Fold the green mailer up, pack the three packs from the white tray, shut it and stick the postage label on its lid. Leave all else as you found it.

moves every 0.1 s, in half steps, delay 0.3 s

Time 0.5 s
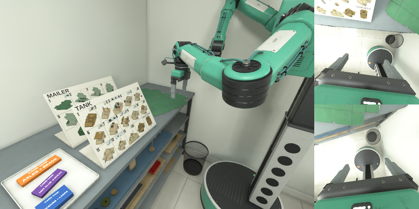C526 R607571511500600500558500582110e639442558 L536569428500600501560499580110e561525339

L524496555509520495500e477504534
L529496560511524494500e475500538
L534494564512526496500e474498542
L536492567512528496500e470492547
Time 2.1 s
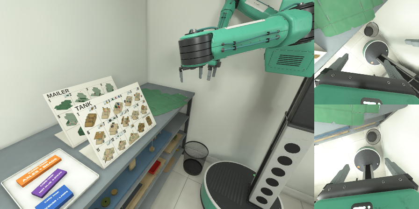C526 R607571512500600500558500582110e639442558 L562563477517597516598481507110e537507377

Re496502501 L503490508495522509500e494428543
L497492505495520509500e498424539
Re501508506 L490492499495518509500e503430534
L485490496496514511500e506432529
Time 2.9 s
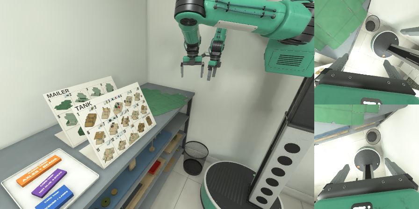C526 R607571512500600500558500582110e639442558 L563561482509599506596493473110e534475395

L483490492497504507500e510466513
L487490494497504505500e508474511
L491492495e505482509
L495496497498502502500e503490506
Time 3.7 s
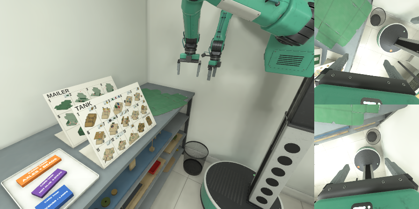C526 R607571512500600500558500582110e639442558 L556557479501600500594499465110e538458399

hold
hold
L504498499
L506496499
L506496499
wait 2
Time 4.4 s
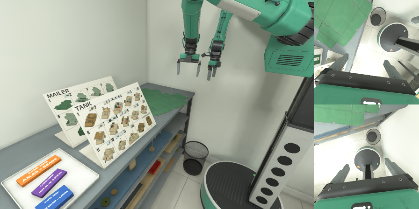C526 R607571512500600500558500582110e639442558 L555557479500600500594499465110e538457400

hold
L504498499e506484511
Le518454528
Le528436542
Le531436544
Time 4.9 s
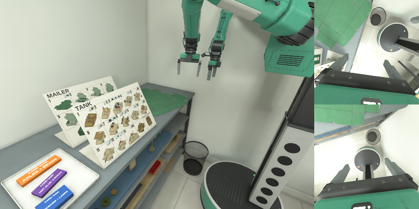C526 R607571512500600500558500582110e639442558 L556557479500600500594500465110e538457400

Le533442546
L502498500e530454540
Le518476524
hold
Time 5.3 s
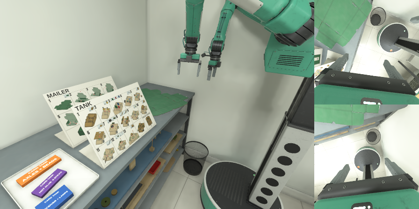C526 R607571512500600500558500582110e639442558 L556557479500600500594499465110e543445407

hold
hold
B502503498
B507510495
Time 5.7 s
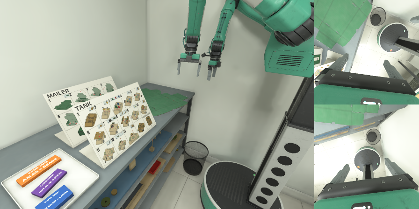C526 R607571512500600500558500582110e639442558 L556557479500600500594500465110e548438412

B514519490
B520527486
B525534482
B529540479
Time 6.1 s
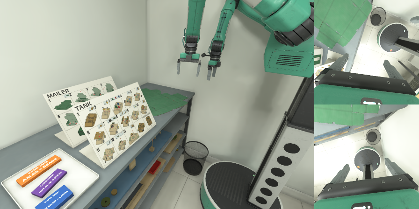C526 R606571512500600500558500581110e638442557 L555557479500600500593500464110e546438412

B533545476
B536549474
B539551473
B539552472
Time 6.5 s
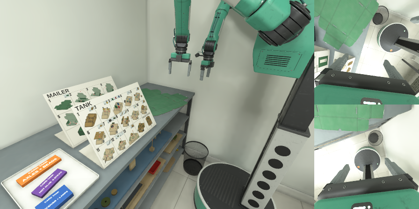C526 R592571510500600500562500578110e627442554 L539557481500600500591499459110e527438414

B539552472
B538551473
B536548475
B533544477
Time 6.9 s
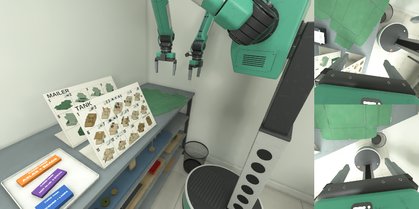C526 R572571509500600500569500573110e610442550 L517557484500600500588500452110e499438420

B529539479
B524533482
B518526486
B513517491
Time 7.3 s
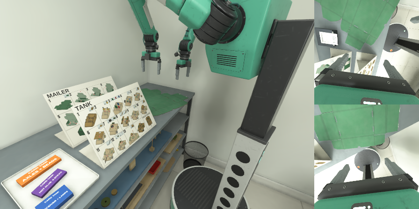C526 R551571510500600500574500567110e593442548 L494557489501600500583499445110e472438426

B507509496
hold
hold
hold
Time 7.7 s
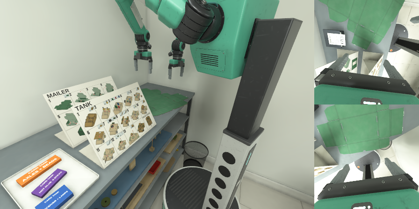C526 R541571511500600500577500564110e585441547 L483557493501600500581499441110e458438431

hold
hold
hold
R502506500e501510504 L502506498e498512502
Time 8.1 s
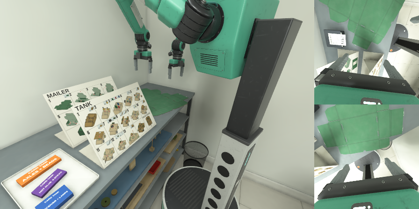C526 R541571511500600500577500563110e584441547 L483557493500600500581500441110e457438431

R506518497e500524502 L506516497e498524502
R506530497e503538504 L506530499e498538502
R502542500e501546504 L502540500e499546504
R500552500e494554503 L500550500e497552508
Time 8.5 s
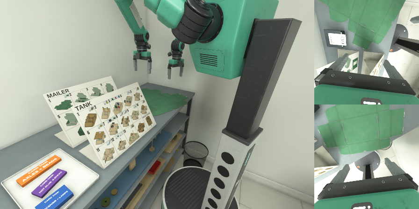C526 R541572512500600500577500563110e584442547 L482558493500600500581499441110e457439431

R502550500e494552503 L502550500e497552508
R502540500e501546504 L502542500e499546504
R504536497e503542504 L504536497e498544502
R504536497e500542502 L504536497e498544502
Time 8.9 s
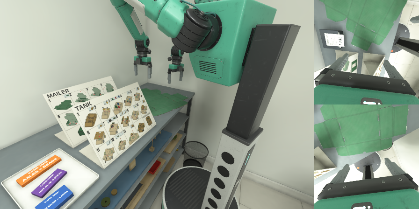C526 R541581511500600500577500564110e583452548 L483567493500600500581499441110e457447432

R502538498e500542502 L504536497e498544502
R502536500e503544504 L502536500e498542502
R502536500e503542504 L502536500e498542502
R502536500e502542502 L502534500e498542502
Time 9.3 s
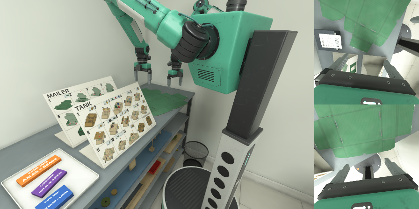C526 R541590511500600500577500563110e583460548 L483576493500600500581500441110e457457432

R502538498e500544502 L502536498e498544502
R504534497e505540503 L502534498e498542500
R504522499e508532503 L502524498e499534496
R502508500e508518503 L504508499e500520498
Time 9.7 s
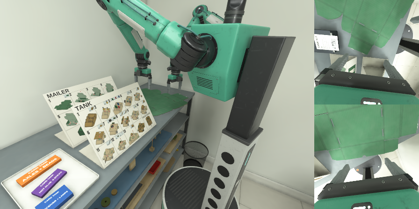C526 R541599512500600500577500563110e583469548 L483585494500600499581499441110e457465432

hold
hold
hold
hold
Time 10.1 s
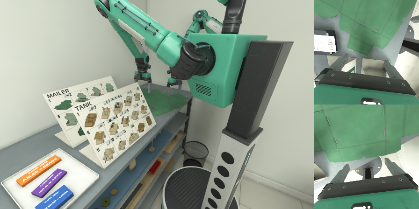C526 R541604512500600500577500563110e584475548 L483590493500600500581499441110e457471431

R495504519e518524526 L501506518502502500500e489524508
R486508544e540548551 L500514542506504501493e478548515
R475514578e566580575 L501526573508508501500e472576526
R467520604498500502495e581608583 L500534599512510500483e469600535
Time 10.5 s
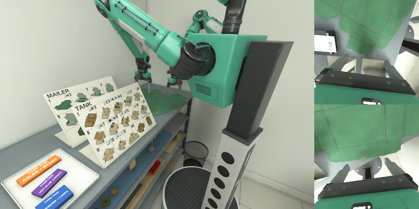C526 R541604512500600500577500564110e584475548 L483590494500600500581500441110e457471431

R463522619e583622573 L500538609514512500500e469620537
R463520621500502502495e562606550 L500536609514512500483e486612544
R465520618500502502500 L500536607516510502500e508584555
R463518617500500502497 L500536607516510502483e523564563
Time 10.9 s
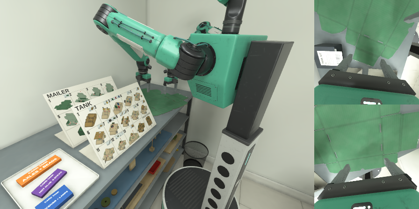C526 R534608531499600499577501564105e597491562 L482597512500600507577504436087e452486437

R458518615 L500536609516512500500e532558566
R459520617500500502497 L500536611516512500484
R457520618 L500536611516512502500
R458518615501500504496 L500536609516512502483
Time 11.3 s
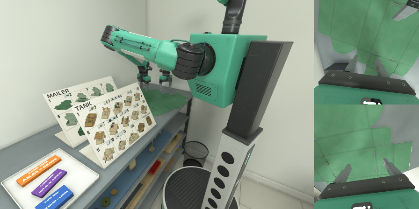C526 R525612558499600498578502563099e606508569 L482605536501599517571511431053e452505448

R459516607 L499532601514510502500
R463514594e442550478 L501528591514510502488e554560555
R472508569500500502500 L502518568512508500500
R480502543500500502496 L500510544508504501494
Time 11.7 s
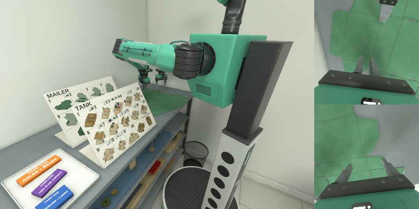C526 R516617584497600497578504563092e601519569 L481614561503596527565519426020e460520461

R489500520502500502500 L501504520504502501500
hold
hold
hold
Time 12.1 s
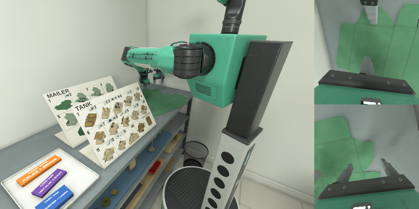C526 R511620599497600496578505563088e593528565 L481618574504594533561524424000e469530470

hold
hold
hold
R499494496 L499498496
L499496496
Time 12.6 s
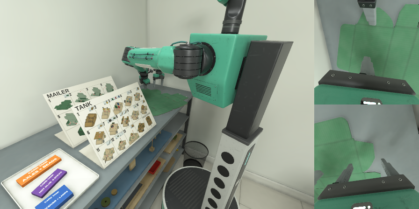C526 R510620599496600497578505563088e592529565 L481618575504594533561524424000e470530470

hold
R501496496
hold
hold
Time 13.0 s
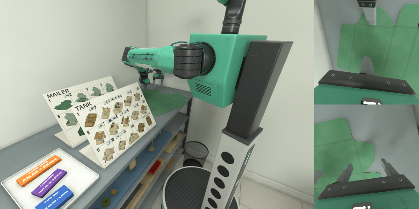C526 R510619599496600497578505563088e592528565 L481618575504594533561524424000e470530470

R500510498 L502510500498500502500
R498524498 L502526502497498505500
R497540496 L505544503493498509500
R500550498 L505552503494498511500
R500542498 L506544501495498507500
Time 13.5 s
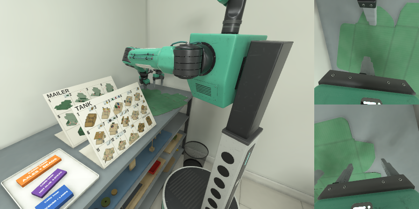C526 R510621598496600497578505563088e592529565 L481620575503595532561524424000e471531471

R502528498 L502528498
R501520496e480520487 L499518496
R501516496 L501516494
R500508498 L501514496
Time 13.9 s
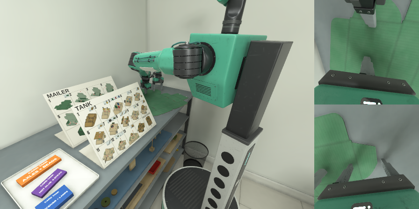C526 R509631599496600496578505563088e589536562 L482630576497596528561524424000e478538475

L501518496
L501518496
hold
hold
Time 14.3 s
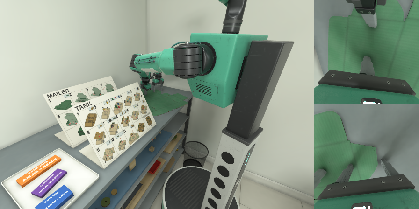C526 R509633599496600497578504563088e587538561 L481632576497596529561525424000e479540475

R493504491 L504522497
R486502486 L506526497
R481502483
R484500486
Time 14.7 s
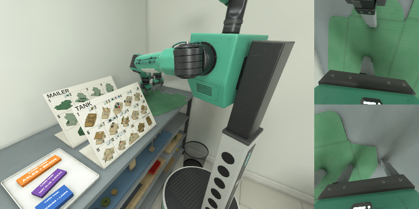C526 R509633599497600498578504563088e586539561 L481632576497596529561525424000e480541476

R489492492
R488482490
R486468488
R484460486
